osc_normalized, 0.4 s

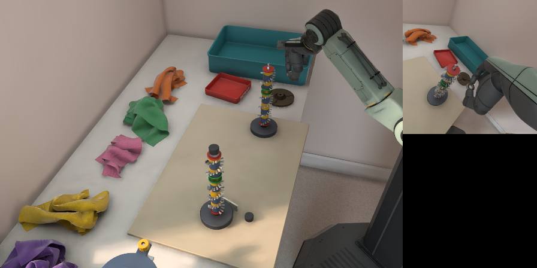R 149 -428 248, 6 -3 -100, -49 -87 0, 6, tips 22 41 128, 24 77 129, 8 54 76, -13 52 68. Camera 879 333 960, -34 -65 -68, -86 50 -5

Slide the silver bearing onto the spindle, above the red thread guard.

[0.201, -0.154, 0.248, 0.028, 0.087, 0.236, 1.00, 0.000, 0.000, 0.000, 0.000, 0.000, 0.000, 0.000, 0.000, 0.000, 0.000, 0.000, 0.000]
